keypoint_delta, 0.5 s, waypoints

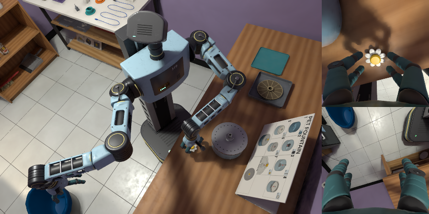R -555 974 198, 0 100 0, 79 0 61, 112, tips 19 -66 131, 19 66 131, -19 66 131, -19 -66 131. L 4 1159 439, 0 100 0, -78 0 -62, 51, tips 18 33 131, 19 -35 131, -19 -34 131, -19 34 131. Base. Camera 1201, -12 85 51, 99 14 0

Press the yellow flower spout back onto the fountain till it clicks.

R500500500500500500500500500 L500521501513501511487501490t500492500i500509500m500509500r500491500 B500500500
